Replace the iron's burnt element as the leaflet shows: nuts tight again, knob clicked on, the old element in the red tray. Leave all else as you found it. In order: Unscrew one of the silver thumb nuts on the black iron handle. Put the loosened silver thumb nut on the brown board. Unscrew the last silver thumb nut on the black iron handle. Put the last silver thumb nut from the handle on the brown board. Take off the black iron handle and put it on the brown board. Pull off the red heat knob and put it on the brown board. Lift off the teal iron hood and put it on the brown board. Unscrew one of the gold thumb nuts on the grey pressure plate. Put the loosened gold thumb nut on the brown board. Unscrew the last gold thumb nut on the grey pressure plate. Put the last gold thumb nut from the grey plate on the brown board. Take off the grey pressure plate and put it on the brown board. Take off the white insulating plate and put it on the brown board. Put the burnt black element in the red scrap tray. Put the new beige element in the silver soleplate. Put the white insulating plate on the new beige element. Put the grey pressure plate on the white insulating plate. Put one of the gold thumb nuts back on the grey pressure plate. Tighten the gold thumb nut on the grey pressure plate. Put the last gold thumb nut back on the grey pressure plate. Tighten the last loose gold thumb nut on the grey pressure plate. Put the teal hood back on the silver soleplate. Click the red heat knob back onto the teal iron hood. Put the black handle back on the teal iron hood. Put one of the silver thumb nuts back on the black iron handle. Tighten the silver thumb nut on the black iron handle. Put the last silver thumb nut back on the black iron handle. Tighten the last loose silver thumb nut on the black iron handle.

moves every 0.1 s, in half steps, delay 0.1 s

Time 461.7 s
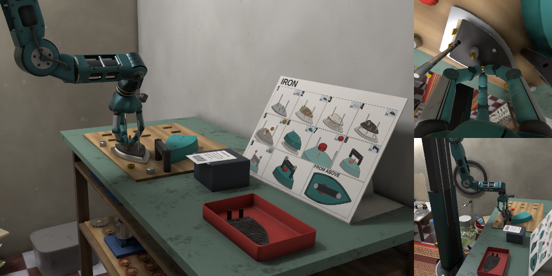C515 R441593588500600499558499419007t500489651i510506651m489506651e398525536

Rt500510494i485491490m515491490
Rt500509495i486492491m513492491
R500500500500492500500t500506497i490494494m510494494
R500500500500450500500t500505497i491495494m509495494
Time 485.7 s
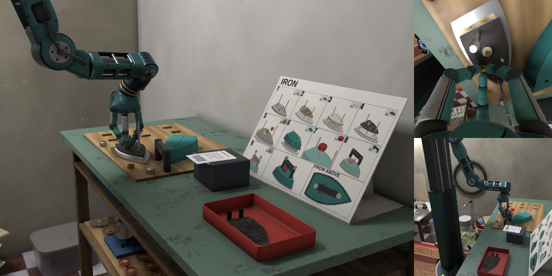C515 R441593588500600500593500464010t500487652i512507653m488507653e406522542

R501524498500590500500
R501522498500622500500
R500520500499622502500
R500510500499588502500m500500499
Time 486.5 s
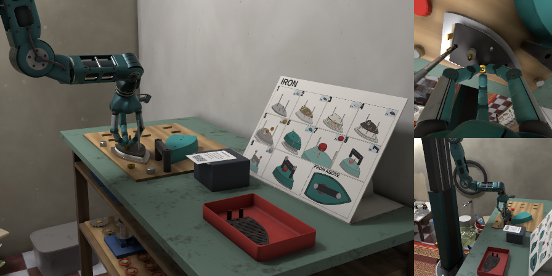C515 R441593588500600500543500410012t500485653i512507653m488507652e396525534

R502506501499382502500t500501499
R501516503499414502500
R499524502
R500522500500530500500
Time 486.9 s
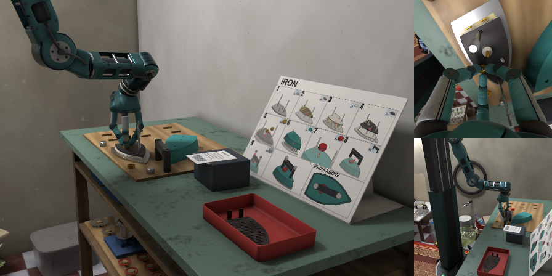C515 R441593588500600500593500464011t500487652i512507653m488507653e406522542

R501522498500590500500
R501522498500622500500
R500520500499622502500t500499501
R500510500499588502500
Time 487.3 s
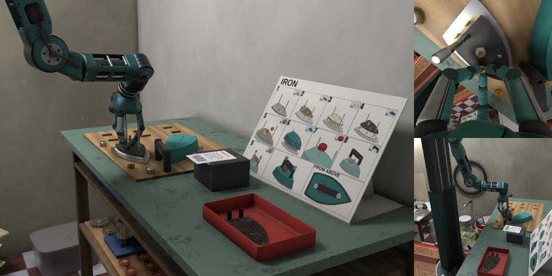C515 R441593588500600500568500426011t500487652i512507653m488507653e401524537

R500500500500542500500
R500500500501474498500
R500502500501422498500
R500502500500432500500
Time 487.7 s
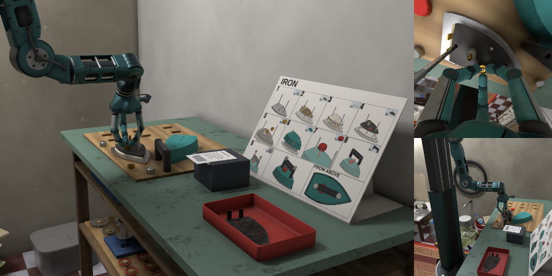C515 R441593588500600500551500414011t500486653i512507653m488507653e398525535

R502504501499470502500
hold
R500506500
R500504500500494500500
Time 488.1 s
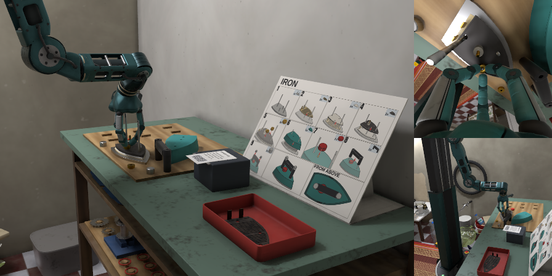C515 R441592588500600500569500427011t500486653i512507653m488507653e400524537

R500506500501452498500
R502508501501412498500
R500518500500420500500
R499526502499462502500
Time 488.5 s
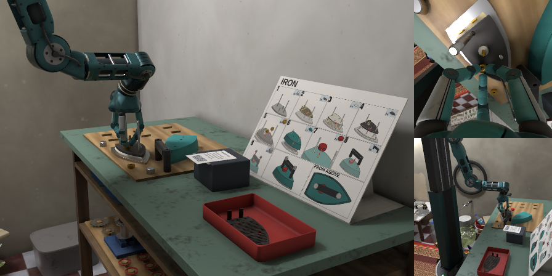C515 R441592588501600500588499452011t500486653i512507653m488507653e404523540

R500524500499530502500
R501522498500590500500
R499522497498622499500
R500520500499622502500
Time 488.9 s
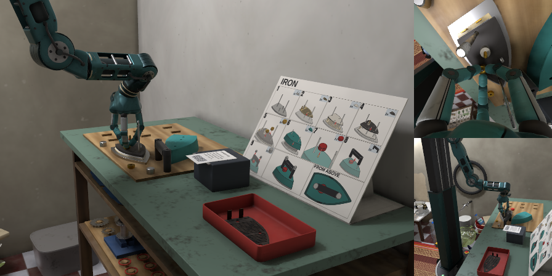C515 R441593588501600501582500443011t500487652i512507653m488507652e404523540

R500510500499588502500
R500500500500542500500
R500500500500474500500
R500502500500414500500
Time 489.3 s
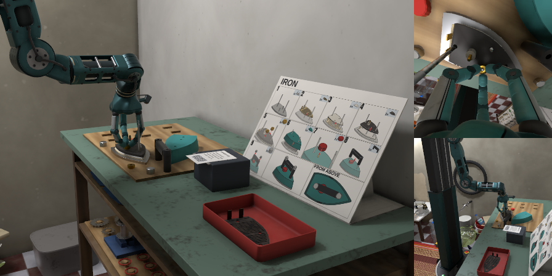C515 R441593588500600500535500406011t500486652i512507653m488507653e395526533

R500504500500382500500
R500506500502382501500
R499516502501414503500
R499526502
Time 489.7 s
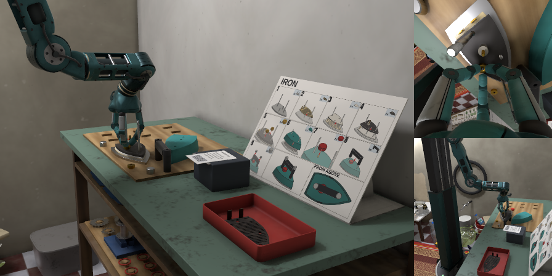C515 R441593588500600501591500459011t500486653i512507653m488507653e406522542

R500524500498532499500
R498524499498590499500
R499524497500620500500
R500520500499622502500
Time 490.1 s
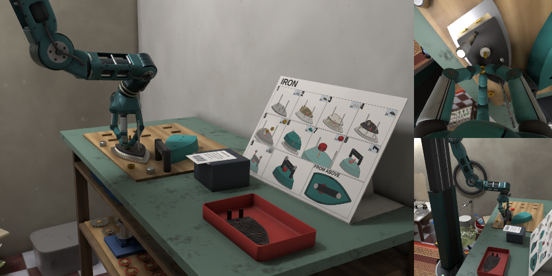C515 R441593588501600500582499443011t500486652i512507652m488507652e404523540

R500510500499590502500
R500500500
R500500500500472500500
R500502500501414498500
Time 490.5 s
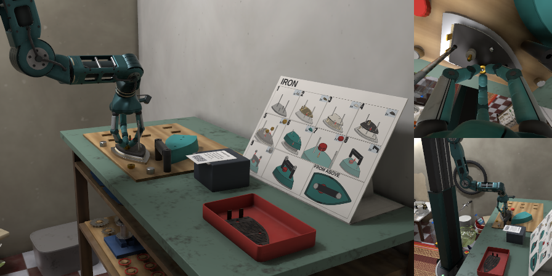C515 R441593588500600500535500406011t500486653i512507653m488507653e395526533

R502504501502382501500
R500506500502382501500
R499516502499414502500
R499526502499462502500
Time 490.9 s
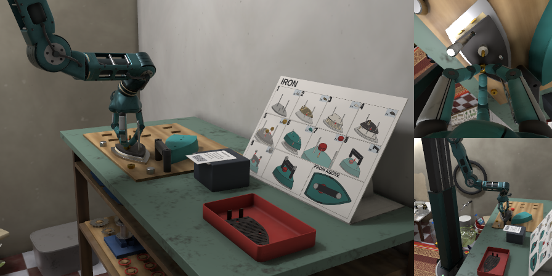C515 R441593588501600501588500452011t500486653i512507653m488507653e404523541

R500524500499532502500
R498524499498590499500
R498524499498620499500
R498520499499622502500
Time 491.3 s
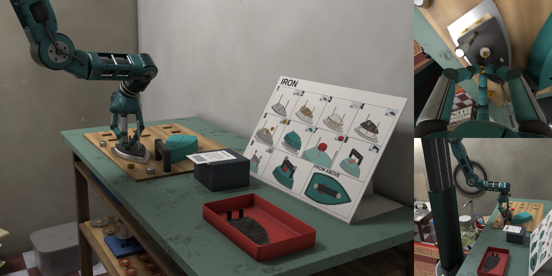C515 R441594588501600500582500443011t500486652i511506652m488507653e404523540

R500504500502590501500t500501500
R499498502t500501500
R500494500500472500500
R500498500500412500500
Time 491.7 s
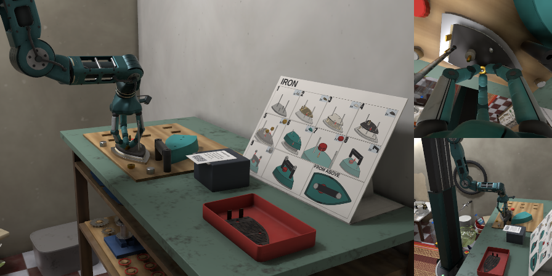C515 R441593588500600500535500406011t500486652i512507653m488507653e395526533

R504504502500382500500
R501508503500382500500
R501516503501414503500
R497526501
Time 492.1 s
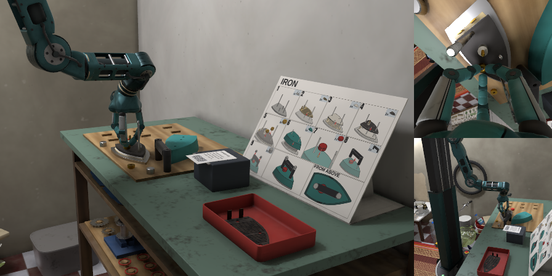C515 R441593588501600500588499452011t500486653i512507653m488507653e404523541

R501524498500532500500
R499520497498590499500
R499516497498620499500
R500508500500622500500i498499499m501499499
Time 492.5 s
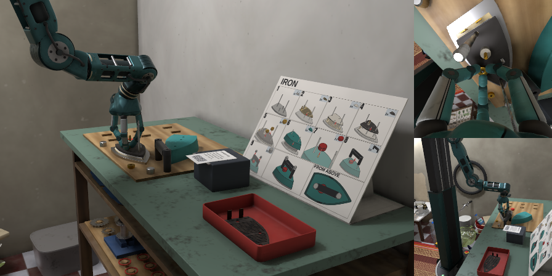C515 R441595588500600500582500443014t500484653i513508653m487508653e404523540

R500496500502590501500
R500486500i498499499
R502488501501472498500t500504498m502499499
R501500498500412500500i497498498
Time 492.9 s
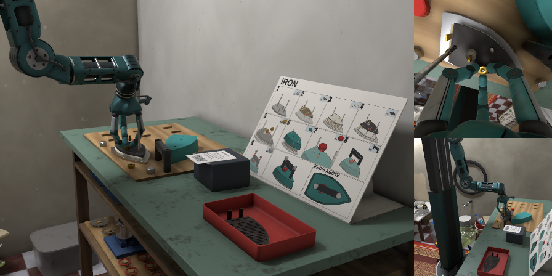C515 R441593588500600500535500406015t500484653i514508653m487508653e395526533

R502506501500382500500t500501500i499500500
R501508503500382500500t500499500
R501518503499416502500
R500526500499462502500
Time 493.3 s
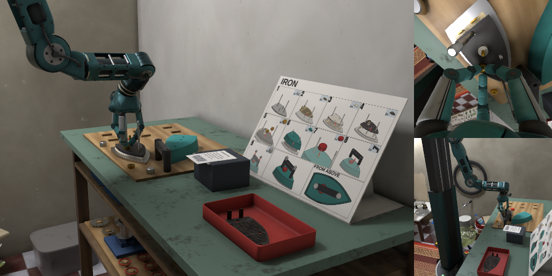C515 R441593588501600500588499452010t500487652i512507652m488507652e404523540

R499524497499532502500
R499524497500590500500t500500501i501500500m500500501
R499524497499620502500
R498520499499622502500
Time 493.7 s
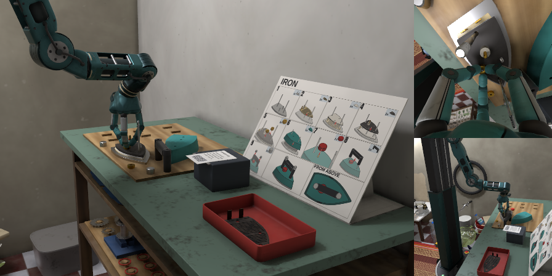C515 R441593588501600501582500443010t500487652i512507652m488507652e404523540

R498508499499588502500t500499501i501500501
R498498499500550500500
R500496500500522500500t500499501
hold
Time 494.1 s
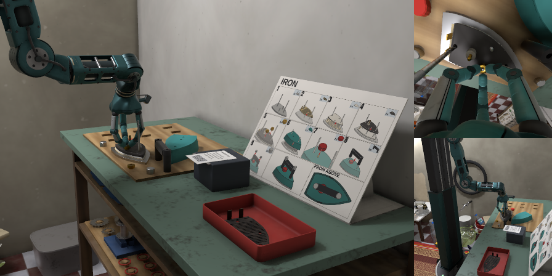C515 R441593588500600500533500406011t500486653i513507653m488507653e394526533

R500502500
hold
R500504500500496500500t500498500i501501500m498501500
R502500501500476500500t500493500i506503500m494504500
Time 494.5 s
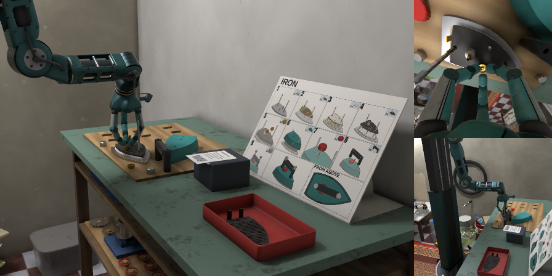C515 R441592588500600500530500405012t500486653i513507653m488507653e394526532

R502494501500456500500
R502494501500466500500t500496499
R500500500500486500500
hold
